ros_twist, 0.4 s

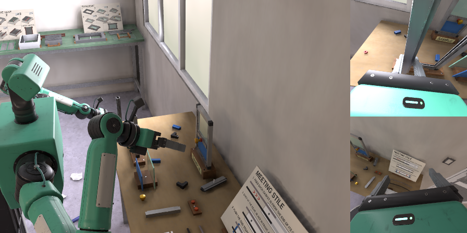R 472 -367 635, 83 17 -54, 41 -84 36, 110. L 426 608 171, 90 1 -44, 1 -100 -1, 27. Base. Camera 259 -1249 1253, 22 84 -50, 97 -26 -1

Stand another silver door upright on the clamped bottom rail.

right_twist: {linear: {x: 0.000, y: -0.001, z: 0.000}, angular: {x: 0.00, y: 0.00, z: 0.00}}
right_gripper: {position: 0.110}
left_twist: {linear: {x: 0.051, y: 0.009, z: 0.002}, angular: {x: -0.02, y: 0.01, z: 0.00}}
left_gripper: {position: 0.017}
cmd_vel: {linear: {x: 0.000, y: 0.000}, angular: {z: 0.000}}
